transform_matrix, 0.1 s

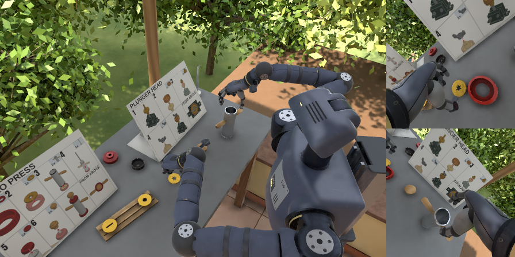R 244 -482 1015, 0 0 -100, 96 -28 0, 75, tips 15 2 124, 24 92 126, 6 92 125, -10 41 66, -21 39 60. L 475 -187 868, 2 -1 -100, -86 51 -2, 40, tips 15 -9 116, 15 -85 117, 6 -44 74, -10 -40 66, -21 -39 59. Base. Camera 384 550 1858, 2 -71 -70, -100 -6 3
right matrix: 0.277 0.961 -0.001 0.244 0.961 -0.277 -0.003 -0.482 -0.003 0.000 -1.000 1.015; gripper: 0.075; thumb: 0.015 0.002 0.124; index: 0.024 0.092 0.126; middle: 0.006 0.092 0.125; ring: -0.010 0.041 0.066; little: -0.021 0.039 0.060
left matrix: -0.505 -0.863 0.021 0.475 -0.863 0.505 -0.011 -0.187 -0.002 -0.024 -1.000 0.868; gripper: 0.040; thumb: 0.015 -0.009 0.116; index: 0.015 -0.085 0.117; middle: 0.006 -0.044 0.074; ring: -0.010 -0.040 0.066; little: -0.021 -0.039 0.059
base: 0.000 0.000 0.000

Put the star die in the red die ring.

right matrix: 0.277 0.961 -0.001 0.244 0.961 -0.277 -0.002 -0.482 -0.003 -0.001 -1.000 1.015; gripper: 0.074; middle: 0.006 0.091 0.125
left matrix: -0.505 -0.863 0.021 0.475 -0.863 0.505 -0.011 -0.188 -0.001 -0.023 -1.000 0.856; ring: -0.010 -0.040 0.067; little: -0.020 -0.039 0.060
